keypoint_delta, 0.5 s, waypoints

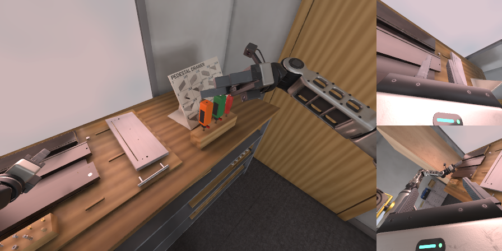R 54 161 312, -96 8 -25, -15 64 76, 110. L -481 385 280, -30 34 89, 75 -49 44, 38. Base. Camera 541, 0 66 75, 100 0 0

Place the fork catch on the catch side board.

R500500500501501500499500501 L490510487464437498473452503 B500500500
